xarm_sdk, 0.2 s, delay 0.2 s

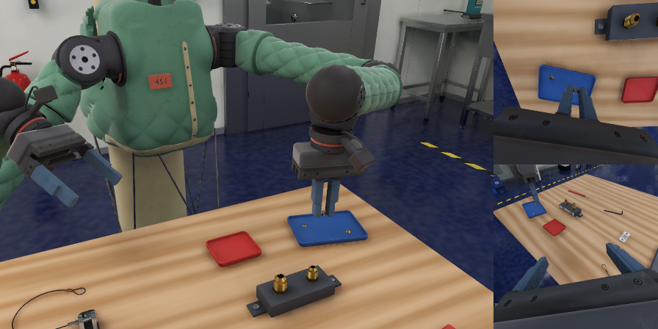R 674 -399 129, 71 44 -55, 63 -75 21, 110. L 857 -62 63, 0 0 -100, -42 -91 0, 13. Camera 1303 -539 461, -74 51 -44, 57 82 1
right.set_servo_cartesian([674.5, -398.6, 129.0, 158.9, -54.2, 57.4])
right.set_gripper_position(850)
left.set_servo_cartesian([857.0, -62.5, 63.5, 180.0, 0.1, -24.9])
left.set_gripper_position(101)

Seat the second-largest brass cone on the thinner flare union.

right.set_servo_cartesian([675.3, -398.8, 128.2, 158.9, -54.2, 57.5])
left.set_servo_cartesian([907.2, -120.9, 81.4, 180.0, 0.1, -24.9])
left.set_gripper_position(81)
